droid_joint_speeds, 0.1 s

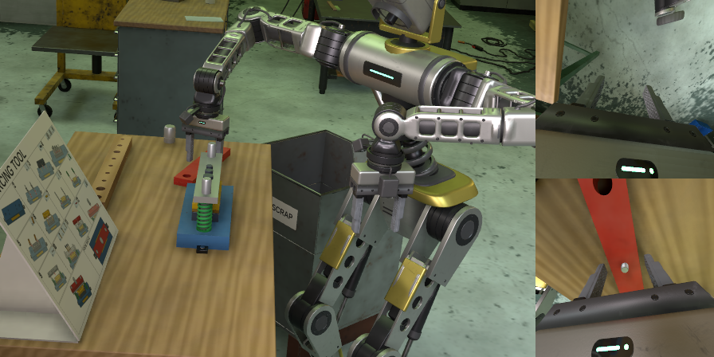R joints 106 90 -126 121 -101 72 0, 312 -389 28, 0 0 -100, 54 -84 1, 66. L joints 111 66 -111 118 -84 84 -66, 380 280 142, 0 0 -100, -90 44 0, 68. Torso joints 381. Base. Camera 1493 1271 833, -60 -71 -38, -78 62 7

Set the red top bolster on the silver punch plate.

[-0.07, -0.06, -0.04, -0.06, -0.03, -0.11, 0.01, 0.40, 0.00, 0.00, 0.00, 0.00, 0.00, 0.00, 0.00, 0.38, 0.000, 0.000, 0.000, 0.00]
